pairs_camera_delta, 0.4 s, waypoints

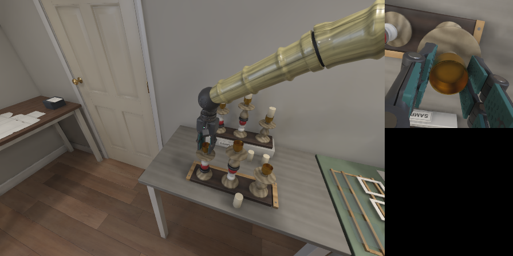R 63 80 708, 0 81 58, -88 -27 38, 39. Base. Camera 695, 0 -82 -58

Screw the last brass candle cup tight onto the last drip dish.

position x=-1 y=+1 z=+1 rotation rx=+0.0 ry=+43.7 rz=+30.9 grip=-39 | base forward=+0 left=+0 turn_left=+0.0
